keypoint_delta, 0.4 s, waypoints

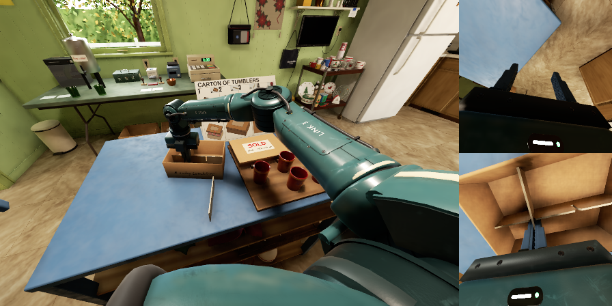R -170 421 457, 0 100 0, 100 0 -4, 2. L -480 275 137, -12 96 24, -75 7 -66, 68. Base. Head -27 40. Camera 472, 0 65 76, 100 0 0

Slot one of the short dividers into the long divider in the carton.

R500507500504500500495500500 L500500500
